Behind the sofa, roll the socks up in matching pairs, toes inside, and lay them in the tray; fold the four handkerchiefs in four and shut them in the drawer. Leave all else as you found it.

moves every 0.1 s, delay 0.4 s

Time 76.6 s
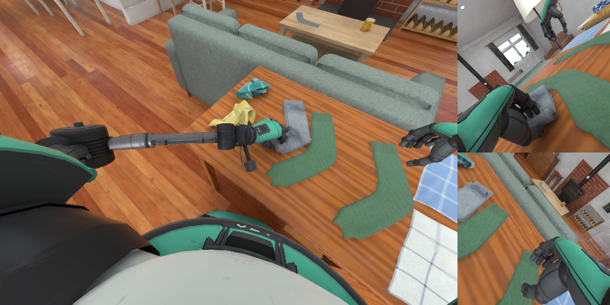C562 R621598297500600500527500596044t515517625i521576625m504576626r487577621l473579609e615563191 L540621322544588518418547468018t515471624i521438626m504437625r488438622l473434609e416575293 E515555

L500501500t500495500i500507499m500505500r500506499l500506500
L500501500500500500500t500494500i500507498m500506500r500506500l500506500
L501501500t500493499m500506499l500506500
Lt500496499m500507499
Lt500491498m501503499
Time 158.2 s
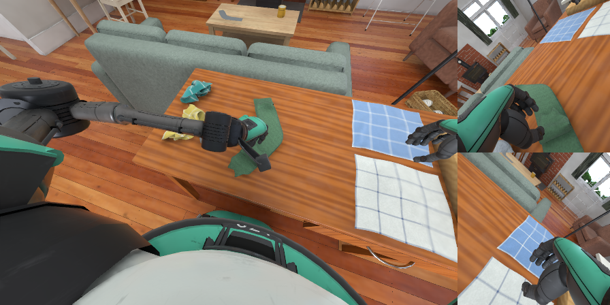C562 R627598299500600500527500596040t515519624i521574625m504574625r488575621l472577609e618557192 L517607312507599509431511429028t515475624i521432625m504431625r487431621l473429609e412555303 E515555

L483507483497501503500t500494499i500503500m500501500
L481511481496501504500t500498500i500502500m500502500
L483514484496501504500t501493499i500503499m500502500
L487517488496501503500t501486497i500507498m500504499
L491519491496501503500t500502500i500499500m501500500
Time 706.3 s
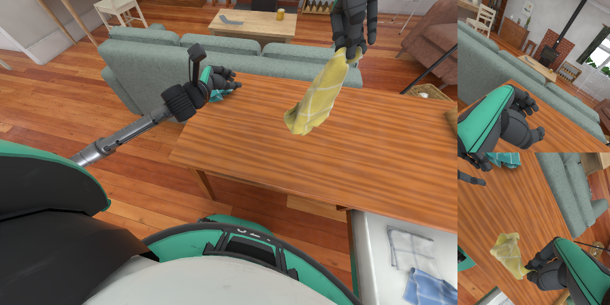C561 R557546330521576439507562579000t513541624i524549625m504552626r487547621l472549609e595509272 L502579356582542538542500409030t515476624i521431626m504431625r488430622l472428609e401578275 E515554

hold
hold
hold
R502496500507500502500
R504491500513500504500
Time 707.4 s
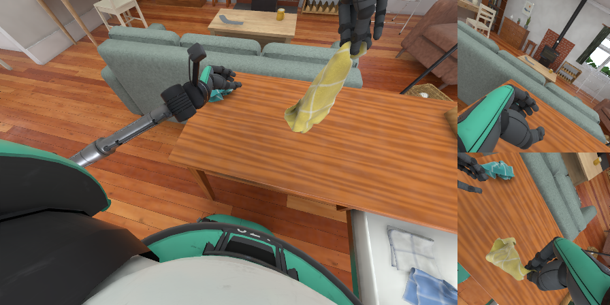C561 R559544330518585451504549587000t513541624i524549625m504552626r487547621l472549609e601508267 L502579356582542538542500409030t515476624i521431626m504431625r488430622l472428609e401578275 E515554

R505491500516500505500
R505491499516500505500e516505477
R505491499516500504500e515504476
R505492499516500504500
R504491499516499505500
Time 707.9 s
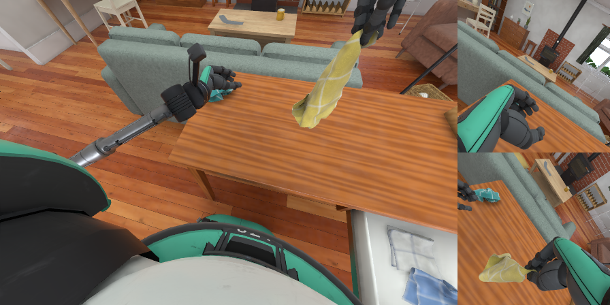C561 R561539331511597479500521598000t513541624i524548625m504551626r487547621l472549609e612511256 L502579356582542538542500409030t515476624i521431626m504431625r488430622l472428609e401578275 E515554

R504492499515499504500
R503495500510500503500
hold
hold
hold
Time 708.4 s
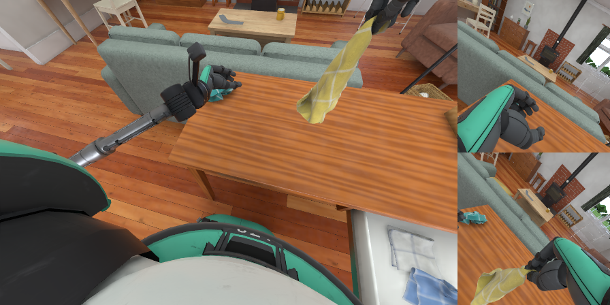C561 R563534332502600509499491600000t513541625i524548625m504551626r487547621l472549609e620514244 L502579356582542538542500409030t515476624i521431626m504431625r488430622l472428609e401578275 E515554

hold
hold
hold
R492500532
R487500552
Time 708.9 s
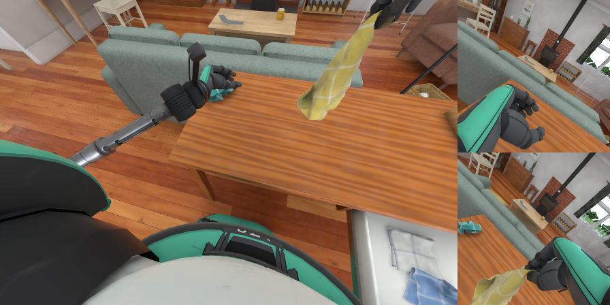C561 R564533333499598518499482598000t513540625i524548625m504551626r487547621l472549609e622516240 L502579356582542538542500409030t515476624i521431626m504431625r488430622l472428609e401578275 E515554

R498501502e499497500
R518499430
R523498415
R503498490
R481500574e474486564
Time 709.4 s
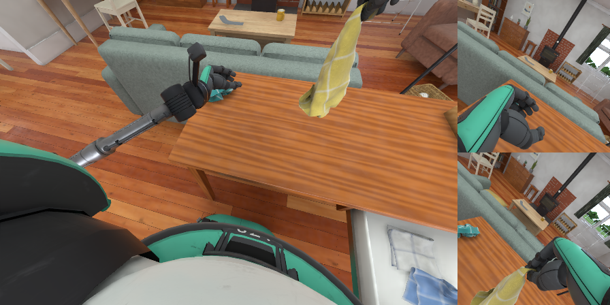C561 R561533341499598518499482598000t513540625i524548625m504551626r488547621l472549609e617515250 L502578356582542538542500409030t515476624i521431626m504431625r488430622l472428609e400578276 E515554

R478504576
R500503492
R523498412
R520496426
R500498503
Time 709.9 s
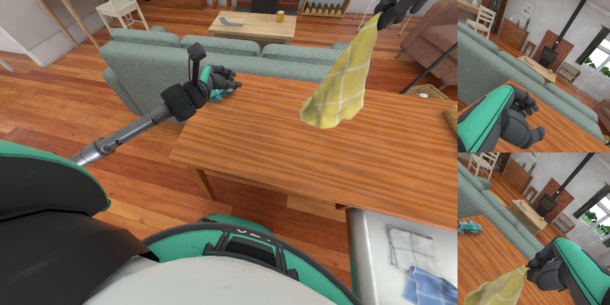C561 R563533337499598518500482598000t513540625i524548625m504551626r488546621l472549609e619515246 L502578357582542538542501409030t515476624i521431626m504431625r488430622l472428609e400578278 E515554

R487502547e487491539
R488505537e491492523
R496501511500500499500
hold
hold
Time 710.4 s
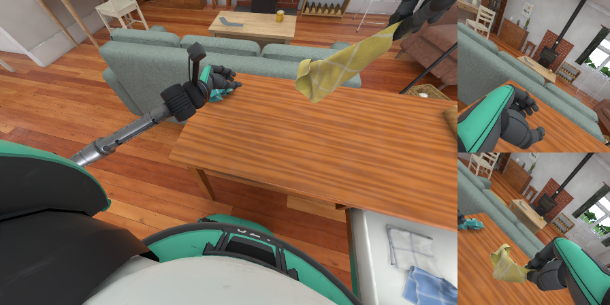C561 R566532326499598520500480598000t513540625i524548625m504551626r488547621l472549609e623518238 L502577357582542539542501409030t515476624i521431626m504431625r488430622l472428609e399578279 E515554

hold
hold
hold
hold
hold
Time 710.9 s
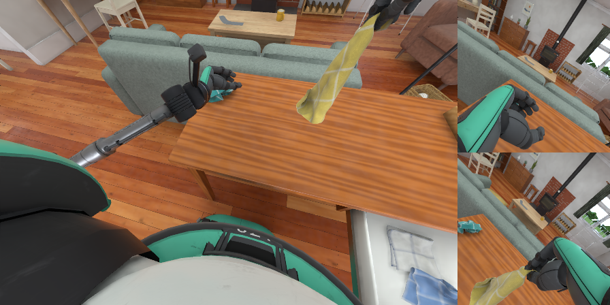C561 R564534333500598518499482598000t513540625i524548625m504551626r488547621l472549609e621516242 L502579357582542538542500409030t515476624i521431626m504431625r488430622l472428609e400578276 E515554

hold
hold
hold
hold
hold
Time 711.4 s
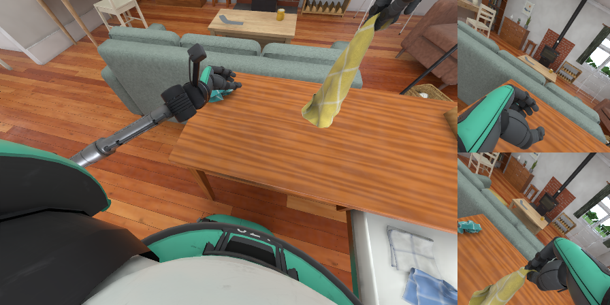C561 R564534333500598518499482598000t513540625i524548625m504551626r488547621l472549609e622516241 L502579356582542538542500409030t515476624i521431626m504431625r488430622l472428609e401578275 E515554

hold
hold
hold
hold
hold
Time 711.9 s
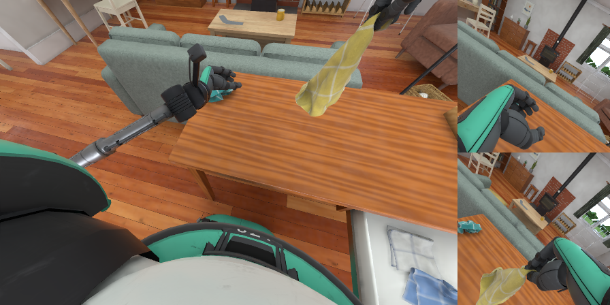C561 R564534333500598518499482598000t513540625i524548625m504551626r488547621l472549609e622516240 L502579356582542538542500409030t515476624i521431626m504431625r488430622l472428609e401578275 E515554

hold
hold
hold
hold
hold
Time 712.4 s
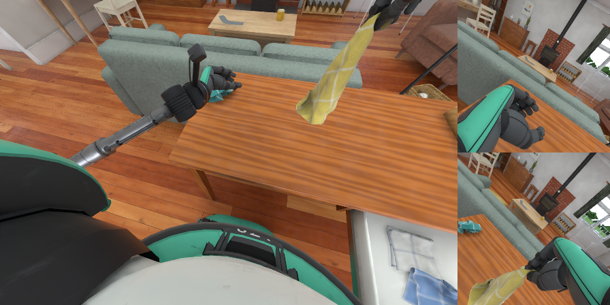C561 R564534333500598518499482598000t513540625i524548625m504551626r488547621l472549609e622516241 L502579356582542538542500409030t515476624i521431626m504431625r488430622l472428609e401578275 E515554

hold
hold
hold
hold
hold
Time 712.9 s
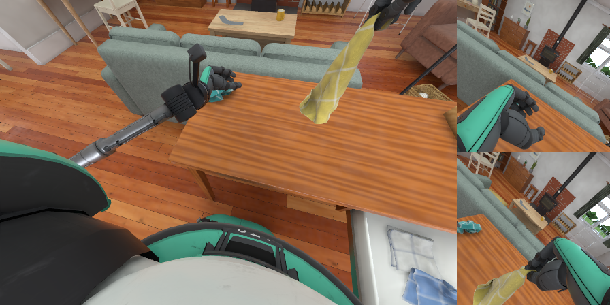C561 R564534333500598518499482598000t513540625i524548625m504551626r488547621l472549609e622516241 L502579356582542538542500409030t515476624i521431626m504431625r488430622l472428609e401578275 E515554

hold
hold
hold
hold
hold
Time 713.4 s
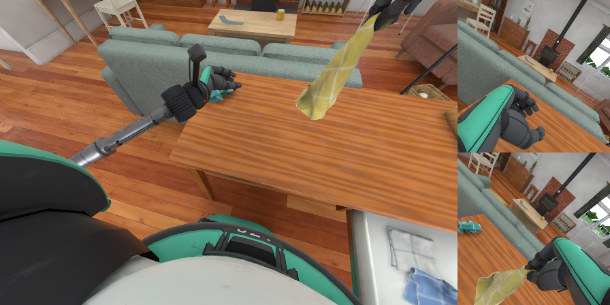C561 R564534333500598518499482598000t513540625i524548625m504551626r488547621l472549609e622516241 L502579356582542538542500409030t515476624i521431626m504431625r488430622l472428609e401578275 E515554

hold
hold
hold
R500500500500499500500
R498501499501493500500 L499500499500502500500
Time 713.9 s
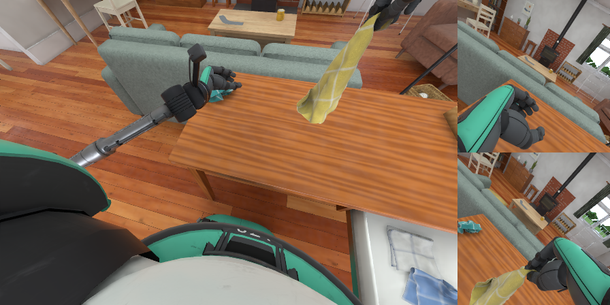C561 R564534333500598518499482598000t513540625i524548625m504551626r488547621l472549609e622516241 L502579356582542538542500409030t515476624i521431626m504431625r488430622l472428609e401578275 E515554

R497502499502486499500 L499501497500503500500
R496502499503483499500 L499501496500504500500
R497502499503483500500 L498501496500505500500
R496502499503483500500 L498501496500505500500
R496502500503483499500 L498501496500504500500
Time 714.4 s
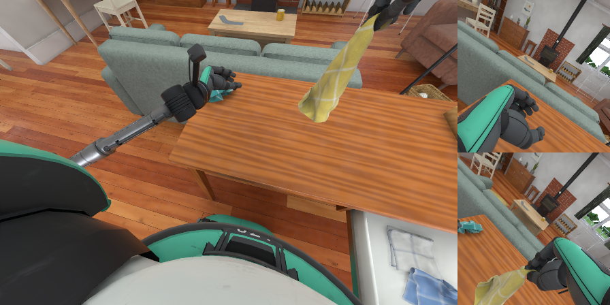C561 R563534333499598518495482598000t513540625i524548625m504551626r488547621l472549609e622517240 L502579356582542537541500409030t515476624i521431626m504431625r488430622l472428609e400577275 E515554

R496503500503482499500 L499501496500504500500
R496503500503482499500 L499501496500505500500
R496503500503483500500 L498501496500505500500
R496503499503483500500 L498502497500504500500
R496502499503483499500 L498502497500504500500
